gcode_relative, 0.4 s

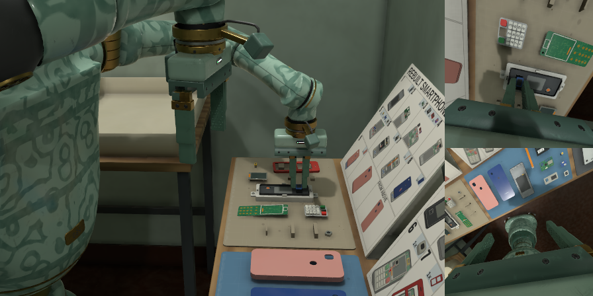R 432 -58 308, 0 0 -100, 0 -100 0, 110. L 486 384 34, 1 0 -100, -97 -23 -1, 14. Base. Camera 674 -682 575, -30 87 -39, 95 32 -2

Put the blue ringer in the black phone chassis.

T2 G91 G1 X0.5 Y0.5 Z-2.2 A0.0 B0.0 C0.0 S12.5
